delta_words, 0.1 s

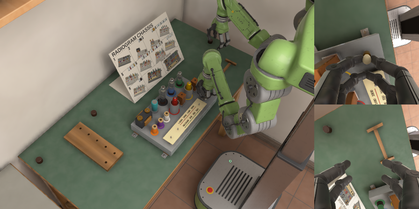R 323 1158 1251, 0 100 0, 50 0 -87, 64, tips 19 -40 146, 18 40 146, -18 40 146, -18 -40 147. L 246 1250 968, 0 100 0, 56 0 -83, 10, tips 18 13 146, 18 -13 146, -18 -5 143, -18 4 143. Base. Camera 1341, 1 81 59, 100 -1 0

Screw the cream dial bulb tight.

R right 0 tipaway 0 open 1t500500500i500500500m500500500r500499500 L left 1 away 4 cw 11 close 10t500471483i500540473m500530479r500469478 B500500500
